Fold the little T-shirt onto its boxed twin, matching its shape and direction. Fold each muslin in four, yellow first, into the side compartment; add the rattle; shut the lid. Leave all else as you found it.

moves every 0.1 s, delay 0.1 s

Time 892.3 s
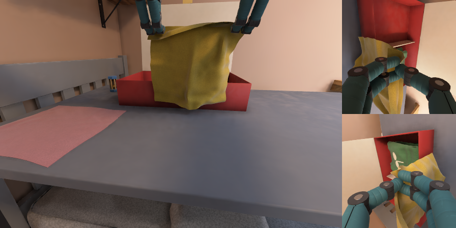C522 R535488341507568573484573434000t500498641i512506645m488505645e600432273 L489487349511568572511427567000t500503641i512494645m488497644e410464304 E508522

R496518488497500500500 L496518488496500500500
R497517488496500501500 L497517489496500501500
R498515489496500501500 L498515489496500501500
R498514488496499501500 L498515488496500501500
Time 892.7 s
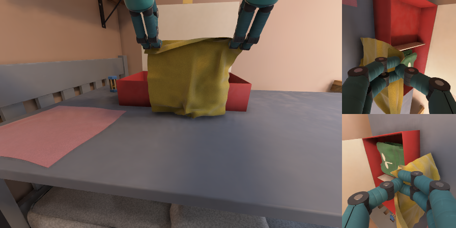C522 R534495336506572569484569430000t500498641i512506645m488505645e600435274 L487494344511572569511431571000t500503641i512494645m488497644e408467304 E508522

R498514488496499500500 L497514488496500500500e495502498
R498513489496500500500 L497513488496500500500
R498513489496500501500 L498512489496500501500
R498512490497500501500 L498512489496500501500
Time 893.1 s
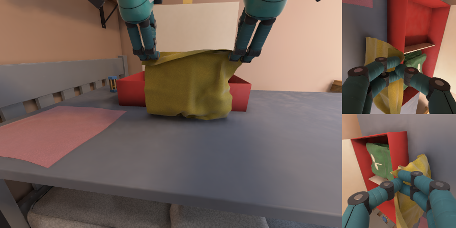C522 R534501334505575566484566426000t500498641i512506645m488505645e601437278 L488500342510575565512434574000t500503641i512494645m488497644e408469305 E508522

R499511490497500500500e499500501 L499511489497500500500
R499510490497500500500 L499510490497500500500
R498508490497500500500 L499509491
R499508491 L499507492498500501500
